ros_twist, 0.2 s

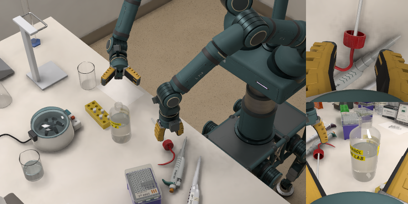R 646 -211 1064, 56 82 -8, 82 -55 14, 87. L 635 39 981, 0 0 -100, -94 34 0, 49. Camera 1452 915 2375, -45 -53 -72, -75 66 -2

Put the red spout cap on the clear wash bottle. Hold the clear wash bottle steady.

right_twist: {linear: {x: 0.060, y: 0.083, z: -0.127}, angular: {x: 0.53, y: 0.20, z: -0.50}}
right_gripper: {position: 0.087}
left_twist: {linear: {x: 0.000, y: 0.000, z: 0.000}, angular: {x: 0.00, y: 0.00, z: 0.00}}
left_gripper: {position: 0.048}
